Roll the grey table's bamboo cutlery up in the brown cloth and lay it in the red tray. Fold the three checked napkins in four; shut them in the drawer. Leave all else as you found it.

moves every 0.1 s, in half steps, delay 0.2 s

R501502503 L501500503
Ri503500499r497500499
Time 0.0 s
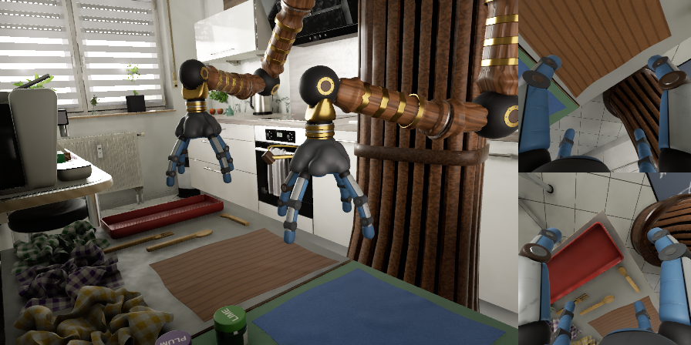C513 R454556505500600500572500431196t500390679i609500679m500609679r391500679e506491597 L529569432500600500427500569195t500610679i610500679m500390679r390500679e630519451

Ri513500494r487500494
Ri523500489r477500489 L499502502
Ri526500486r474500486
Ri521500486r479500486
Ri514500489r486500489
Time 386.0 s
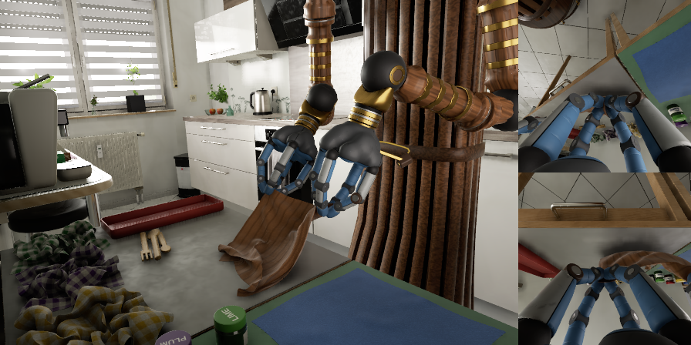C513 R502557459447575460500453412004t500488677i510498676m498511676r487502677e558516592 L530558422461592500564527429003t500511677i511498677m500489677r489503678e649518467

R482466496 L484466497499490504500
R484468497502500498500 L484468497499492504500
R483468494 L484468497499492504500
R483468494 L482468496499490504500
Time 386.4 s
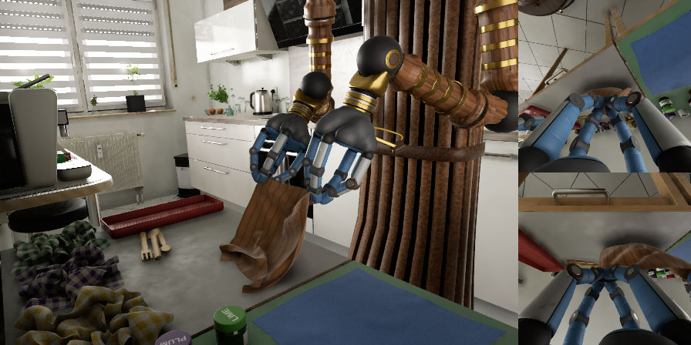C513 R499551458447575460500453412004t500488677i510498676m498511676r487502677e557517589 L526551421458591497568529433003t500511677i511498677m500489677r489503678e647518467

R482468496 L482468496500490502500
R483468494500502500500 L482468496500492502500
R481470494500502498500 L480468496499492504500
R481470494 L483470494499490504500
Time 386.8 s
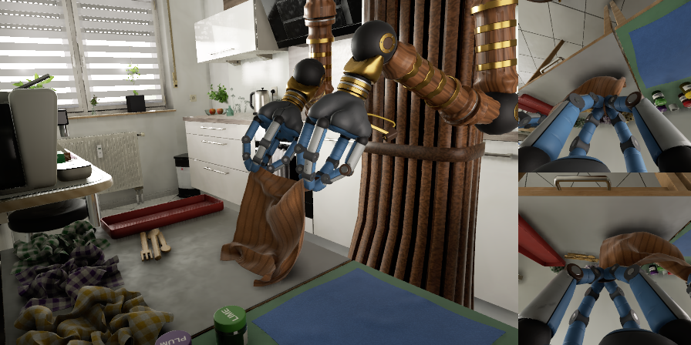C513 R494543456448576461499454411004t500488677i510498676m498511676r487502677e557518584 L522543419457590494572531438003t500511677i511498677m500489677r489503678e642519466

R481472494 L483470494499492504500
R481472494 L481470494499492504500
R481472492500500498500 L481472494499494504500
R479472492 L479472493499496504500
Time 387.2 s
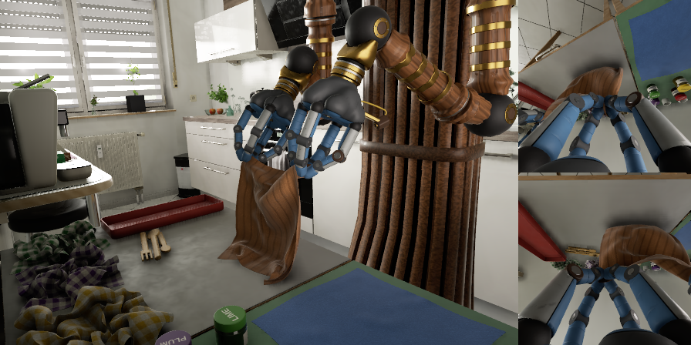C513 R490536454448576461498454411004t500488677i510498676m498511676r487502677e556519578 L518536417454589491575533443003t500511677i511498677m500489677r489503678e636520465

R477472491 L479474492499494504500
R479474492 L479474492497494503500
R480474490 L479474492498496502500
R478474489502500500500 L477472491499496504500
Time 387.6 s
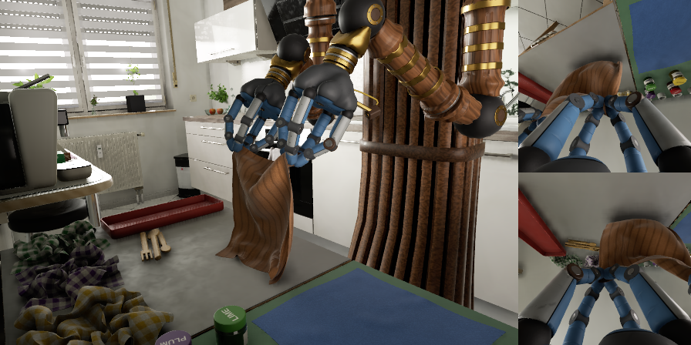C513 R485530452449577462498454411004t500488677i510498676m498511676r487502677e554520571 L513530414452587488577535446003t500511677i511498677m500489677r489503678e630520464

R477474491 L478474489499494504500
R478474489500500498500 L478476489
R478476489 L478476489497496503500
R476476489 L476474489497494503500
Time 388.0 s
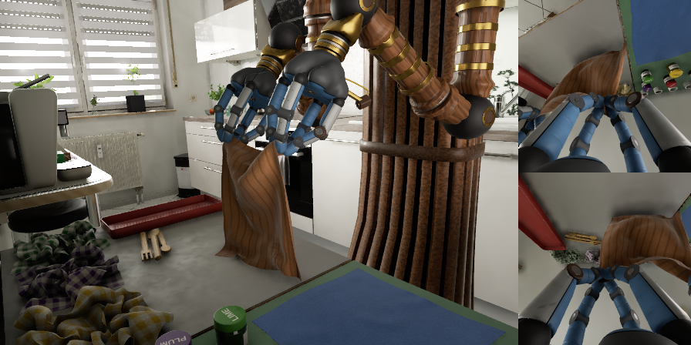C513 R480524449449578462498455411004t500488677i510498676m498511676r487502677e552520563 L508524411451586486578536448003t500511677i511498677m500489677r488503678e622520463

R476476489 L476474489499494504500
R474476486 L476474489499496504500
R474476486500500500500 L476478487497496503500
R476476487 L476478487497494503500
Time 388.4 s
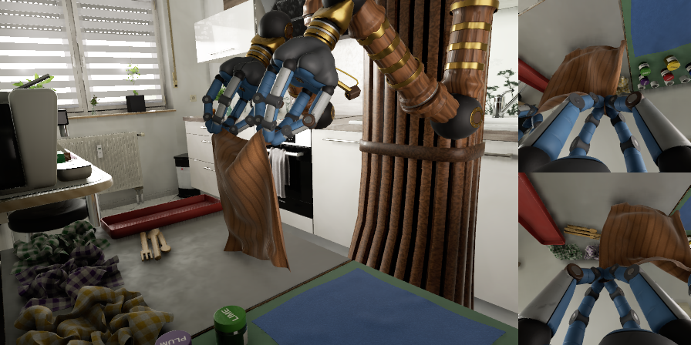C513 R474517445450578462498455411004t500488677i510498676m498511676r487502677e549520552 L502517407449584484579538451003t500511677i511498677m500489677r488503678e613519461

R474478486 L474476486499494504500
R474478486500500498500 L474478486499496504500
R478480487 L476480489497496503500
R480484488 L480484490498496502500
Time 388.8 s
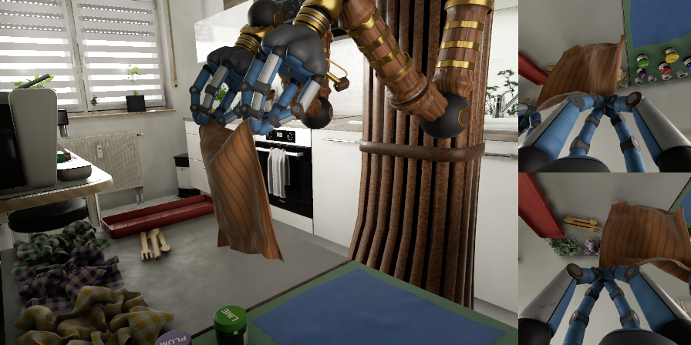C513 R469513442450578463497456410004t500488677i510498676m498511676r487502677e546519545 L497513404448583481579539454003t500511677i511498677m499489677r488503678e607519460

R485488493 L485488493500498502500
R490492498 L491492496500498502500
R496496501 L496494501
hold
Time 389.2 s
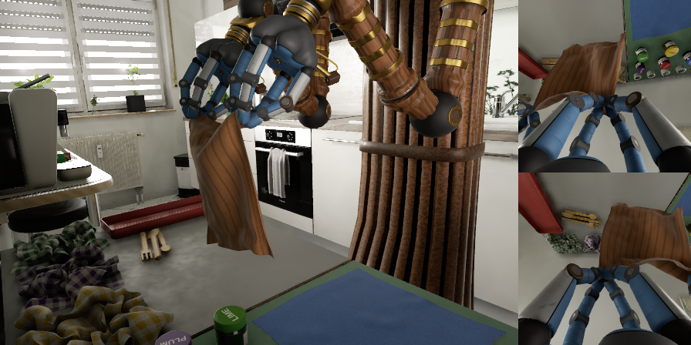C513 R465509438451579463497456410004t500488677i510498676m498511676r487502677e543517538 L492509401447582479580540455003t500511677i511498677m499489677r489503678e600517458

hold
hold
hold
hold
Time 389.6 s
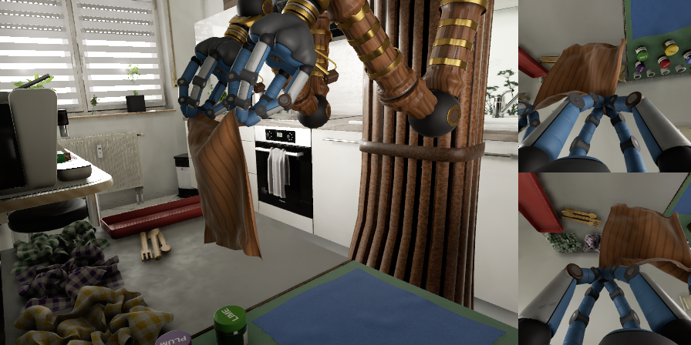C513 R464509438451579463497456410004t500488677i510498676m498511676r487502677e543517538 L492509401447582479580540455003t500511677i511498677m499489677r489503678e600517458

hold
hold
hold
hold
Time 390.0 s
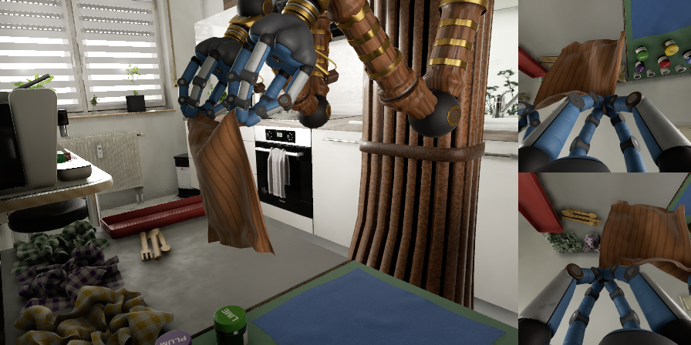C513 R464509438451579463497456410004t500488677i510498676m498511676r487502677e543517538 L492509401447582479580540455003t500511677i511498677m499489677r489503678e600517458

hold
hold
hold
hold
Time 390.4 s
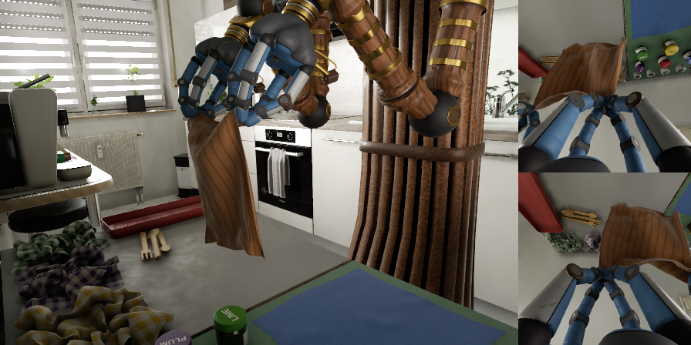C513 R464509438451579463497456410004t500488677i510498676m498511676r487502677e543517538 L492509401447582479580540455003t500511677i511498677m499489677r489503678e600517458

hold
hold
hold
hold
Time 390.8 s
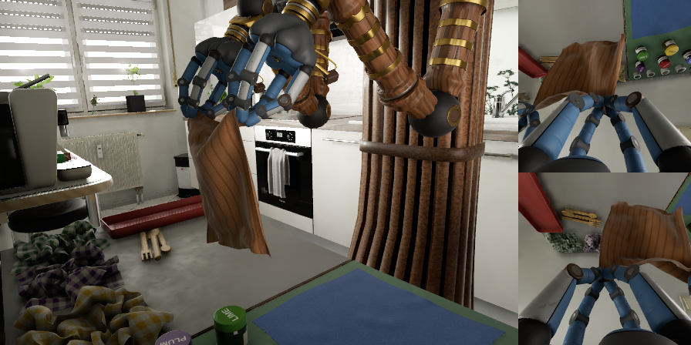C513 R464509438451579463497456410004t500488677i510498676m498511676r487502677e543517538 L492509401447582479580540455003t500511677i511498677m499489677r489503678e600517458

R493500496e496492469 L495500497
R484500488 L486500487
R479500481 L480500477500498500500
R470500477 L476500470500496500500
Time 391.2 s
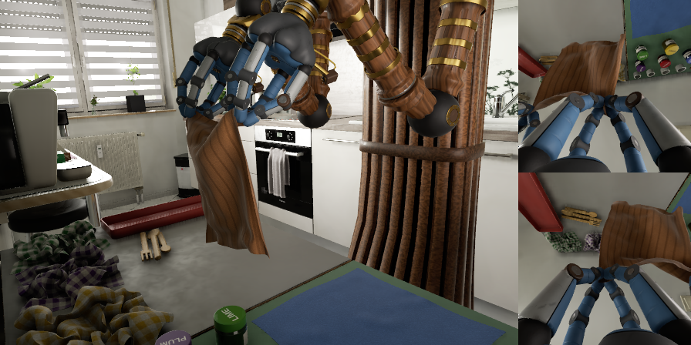C513 R463509437451579463497456410004t500488677i510498676m498511676r487502677e543517537 L491509400447582479580540455003t500511677i511498677m499489677r489503678e600517458

R467500475 L473498466
R465498472 L471498463498496502500
R467498475500500500500 L473498466498496502500
R470498477 L476500470498496502500
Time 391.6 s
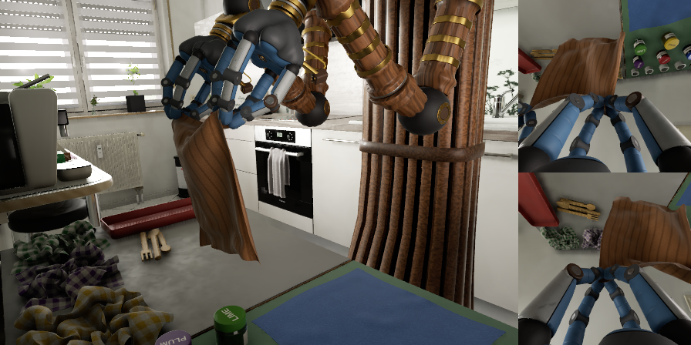C513 R456509431451579463497456410004t500488677i510498676m498511676r487502677e541515530 L485509392447582478581541457003t500511677i511498677m499489678r489503678e593515455

R474498480 L479500475500496502500e465486491
R479500483500500502500 L482498478500496502500
R483500486 L485498483498496502500
R486500489 L489500485498496502500
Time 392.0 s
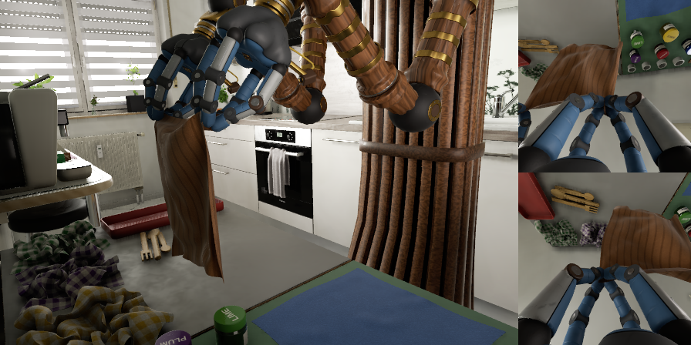C513 R449508425451579463497457410004t500488677i510498676m498511676r487502677e537511522 L479509384447581476582541459003t500511677i511498677m499489678r489503678e585512453

R490500492 L490500490500496500500
R493500496 L493500492500496500500
R496504499 L498504498
R500510502 L502508500498498502500
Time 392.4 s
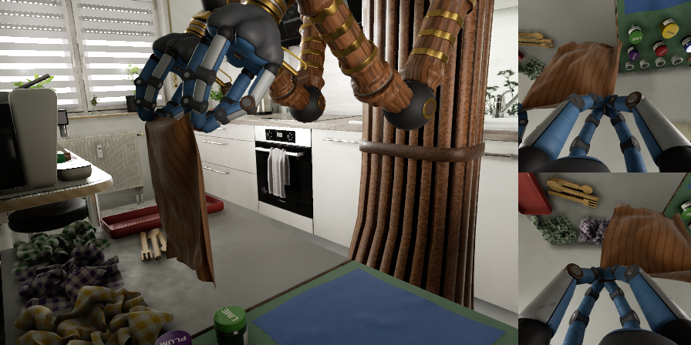C513 R446508422451579463497457410004t500488677i510498676m498511676r487502677e535510520 L477509380448581475583541462003t500511677i511498677m499489678r489503678e583511452

R501520504 L503518503
R503528507 L505526505
R503524507 L505526505
R503516507 L503518505
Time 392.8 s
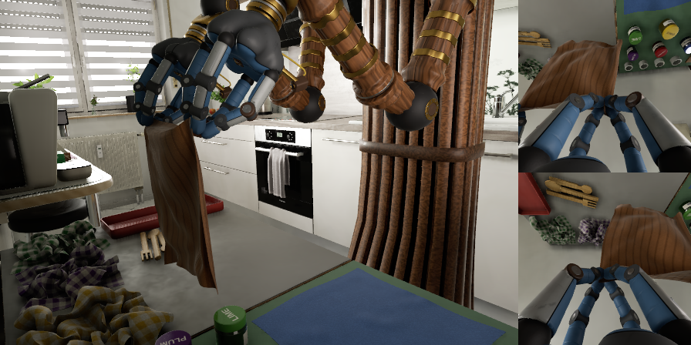C513 R446512422451579463497457410004t500488677i510498676m499511676r487502677e536511521 L477512380447581473583541462003t500511677i511498677m499489678r489503678e585512453

R501510506
R501504504 L502502502
hold
hold
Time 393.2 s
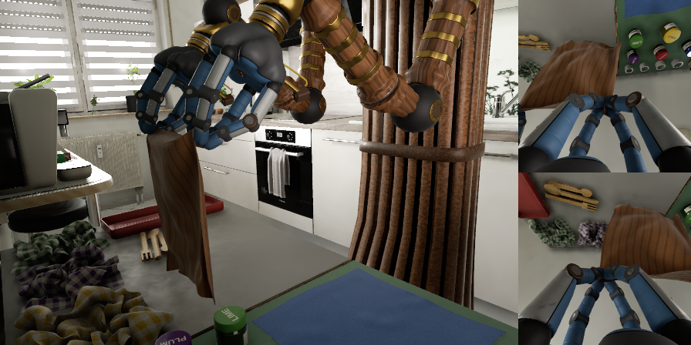C513 R447515422451579463498456410004t500488677i510498676m499511676r487502677e536512523 L478515380447581473583542462003t500511677i511498677m499489678r489503678e587513454

hold
hold
hold
hold
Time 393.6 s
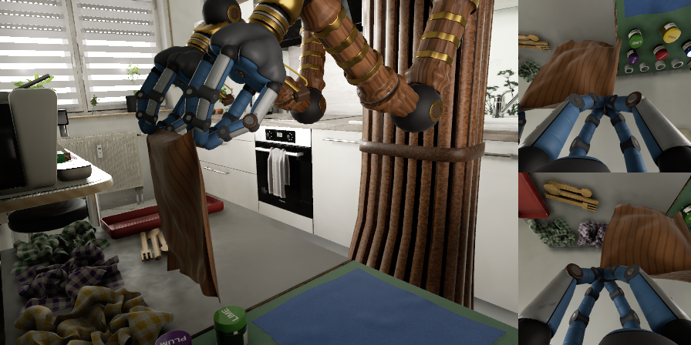C513 R447515422451579463498456410004t500488677i510498676m499511676r487502677e536512523 L478515380447581473583542462003t500511677i511498677m499489678r489503678e587513453

hold
hold
R501506504 L501506504
R503512507 L503512505
R504520509 L507518508
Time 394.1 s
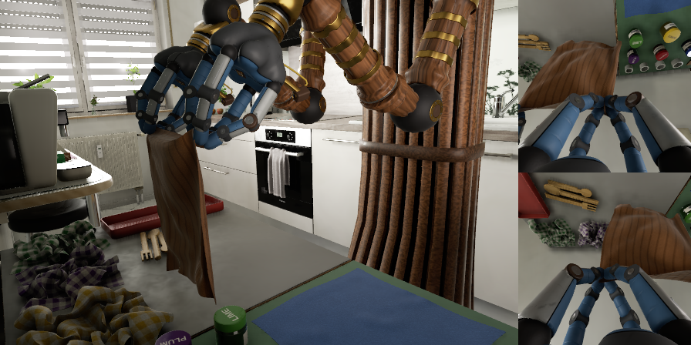C513 R447515422451579463498456410004t500488677i510498676m498511676r487502677e536512523 L478515380447581473583542462003t500511677i511498677m499489678r489503678e587513454

R506524509 L508524510
R510528512 L510528510
R511530515 L514530513
R515530517 L515528515
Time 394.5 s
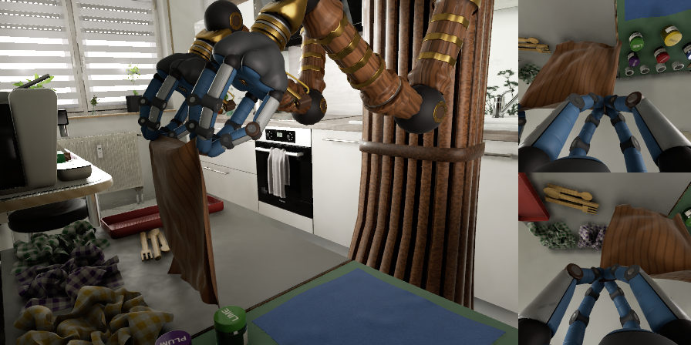C513 R447519423451579463498456410004t500488677i510499676m498511676r487502677e538513526 L479519381447581473583542462003t500511677i511498677m499489678r489503678e590514454

R517528518500500502500 L519526516
R520526521 L521524517
R522524521498500502500 L523524519
R522524521 L524524521
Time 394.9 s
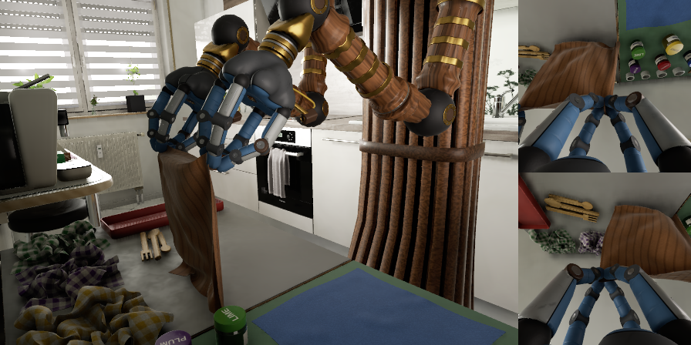C513 R451525426450578463498456410004t500488677i510499676m498511676r487502677e540515532 L482525384447581473583542462003t500511677i511498677m499489678r489503678e597516456

R524524523500500502500 L524524521
R524522523 L524524521
R524524521498500502500 L524524521500500498500
R522526521 L522524521
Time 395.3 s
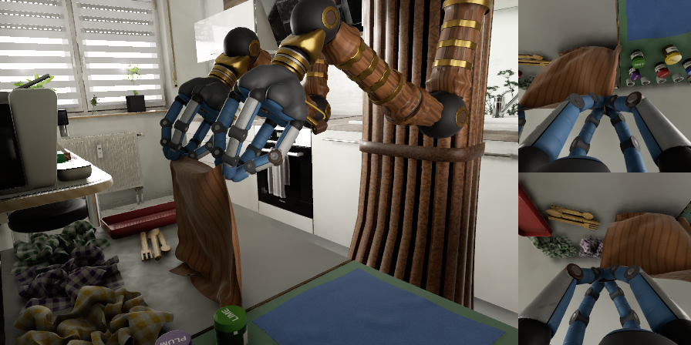C513 R456530430449577463498456410004t500488677i510499676m498511676r487502677e544518540 L487530388447581473583542462003t500511677i511498677m499489678r489503678e605518459

R522524521 L520524521
R522526521500500502500 L522526521
R520526521 L523524519
R520526521 L521524519
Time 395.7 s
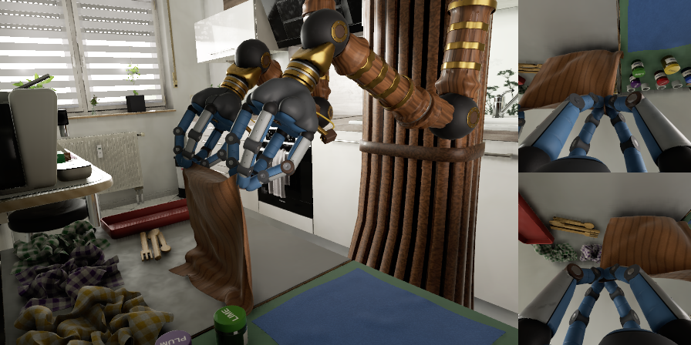C513 R461535434448577462499455411004t500488677i510499676m498511676r487502677e547519548 L492535392448581474583541462003t500511677i511498677m499489678r489503678e613519461

R520526521498500500500 L523526519500502500500
R521526519498500502500 L523526519
R522526521 L521526519
R520526521 L521524519
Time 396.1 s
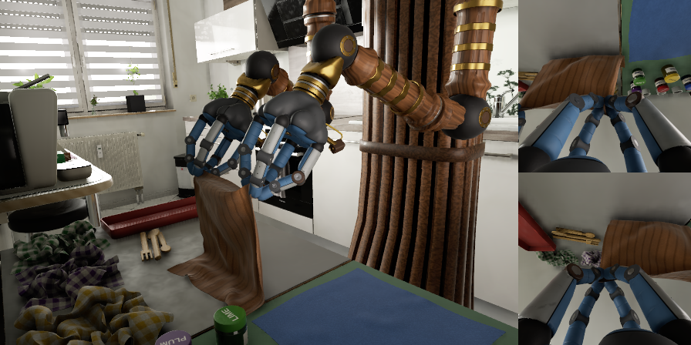C513 R466542438448576461499454411004t500488677i510499676m498511676r487502677e550520557 L497542396447581474583541462003t500511677i511498677m499489678r489503678e623520463

R521526519498500502500 L521526519
R520526521 L523526519500502500500
R520526521 L523526519
R520526521 L521526519
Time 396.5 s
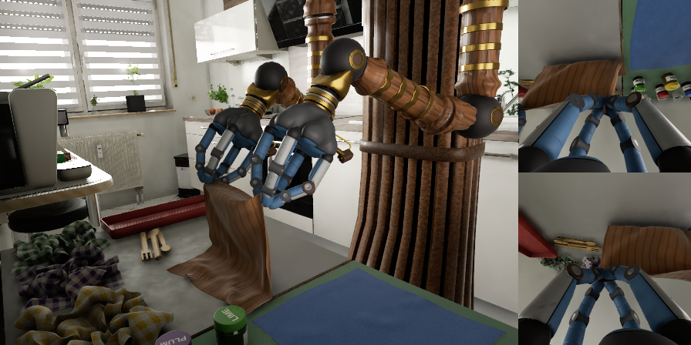C513 R470547442447575461499453412004t500488677i510499676m498511676r487502677e552520563 L501547400447581474583541462003t500511677i511498677m499489678r489503678e628520464

R521526519500500502500 L521526519
R520526521 L523526519
R522526521 L521524519500502500500
R522526521498500502500 L523526519
